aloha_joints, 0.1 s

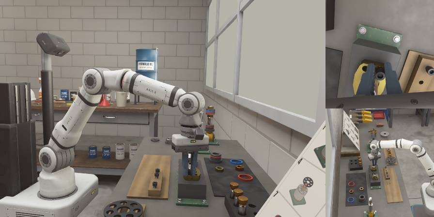R joints 16 30 75 0 75 49, 638 -166 92, 0 0 -100, -91 -42 0, 16. Torso joints 277. Base. Camera 679 -957 397, -16 98 -13, 99 17 2
[0.281, 0.528, 1.303, 0.002, 1.312, 0.860, 0.14, 0.277, 0.000, 0.000, 0.000]

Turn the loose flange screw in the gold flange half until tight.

[0.284, 0.524, 1.310, 0.002, 1.308, 1.101, 0.11, 0.277, 0.000, 0.000, 0.000]
